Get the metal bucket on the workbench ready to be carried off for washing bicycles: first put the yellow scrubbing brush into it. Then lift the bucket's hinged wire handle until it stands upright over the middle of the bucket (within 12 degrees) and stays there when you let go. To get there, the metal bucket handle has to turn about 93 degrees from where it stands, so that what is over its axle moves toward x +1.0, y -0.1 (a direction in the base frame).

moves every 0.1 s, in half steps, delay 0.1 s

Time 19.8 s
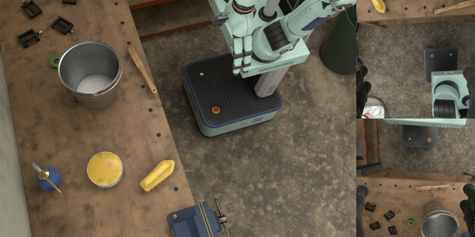C567 R510726507500600500531500405152t500408677i515590678m485590678e555706565 L556737416500600500469500595152t500592677i515409678m485409678e632704444

hold
L493506493500498500500t500496500i500504500m500504500
L483518478499496501500t500493500i500508500m500508500
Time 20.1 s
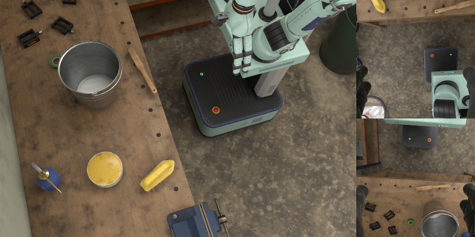C567 R510726507500600500531500405152t500408677i515590678m485590678e555706565 L556737416500600500468500595152t500591677i515410678m485410678e631705444

L469534458497494503500t500490500i500510500m500510500
L457548441494492503500t500489500i500510500m500510500
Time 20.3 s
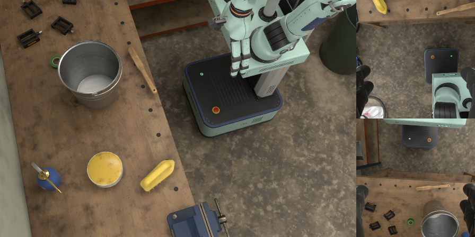C567 R510726507500600500531500405152t500408677i515590678m485590678e555706565 L553741412499600499466501594145t500585677i515417678m485417678e629705442

L451556431494488503500t500491500i500510500m500510500
L447562427493486504500t500493500i500510500m500510500
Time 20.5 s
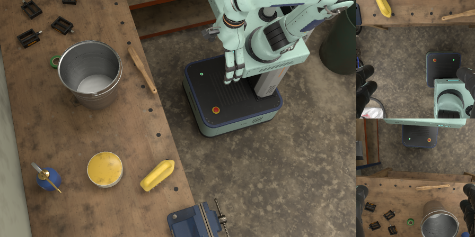C567 R510726507500600500531500405152t500408677i515590678m485590678e555706565 L549745406499600497464502593135t500580677i515422678m485422678e628705441

L445562425493488504500t500494500i500511500m500511500
L445562425493488504500t500494500i500511500m500511500
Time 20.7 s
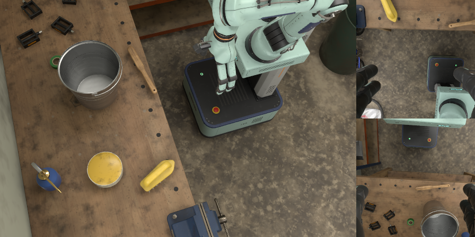C567 R510726507500600500531500405152t500408677i515590678m485590678e555706565 L542753397499600495458504591122t500574677i515430678m485430678e620707437

L445560425493488507500t500494500i500511500m500511500
L445562425493488507500t500493500i500511500m500511500
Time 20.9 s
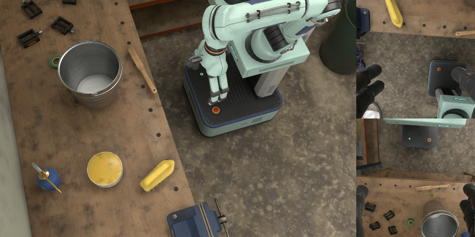C567 R510726507500600500531500405152t500408677i515590678m485590678e555706565 L537758391498600493455505589114t500571677i515435678m485435678e618708435

L445562425491488505500t500492500i500511500m500511500
L444562424491486505500t500492500i500511500m500511500
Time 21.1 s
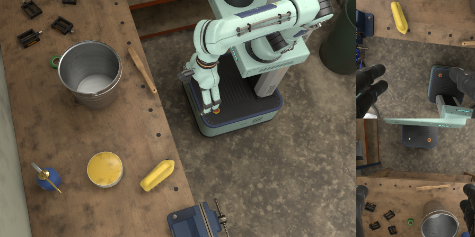C567 R510726507500600500531500405152t500408677i515590678m485590678e555706565 L531765383497600491451506587104t500568677i515441678m485441678e612710432

L445564425491486505500t500491500i500511500m500511500
L448568428493488507500t500491500i500512500m500512500
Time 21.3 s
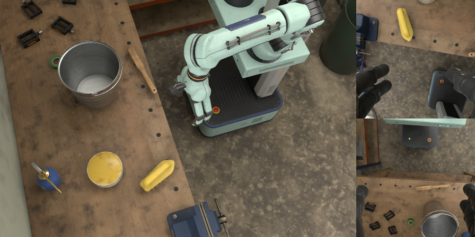C567 R510726507500600500531500405152t500408677i515590678m485590678e555706565 L525771375496599489447508584092t500563677i515448678m485448678e606712428

L451574434493490507500t500491500i500512500m500512500
L453578437493490504500t500491500i500505500m500505500
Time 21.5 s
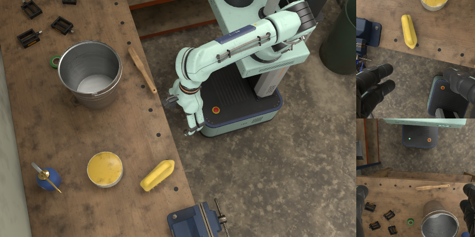C567 R510726507500600500531500405152t500408677i515590678m485590678e555706565 L520779368495599486443508582080t500557677i515455678m485455678e601716424

L456582440493488504500t500491500i500505500m500505500
L459586443493488504500t500490500
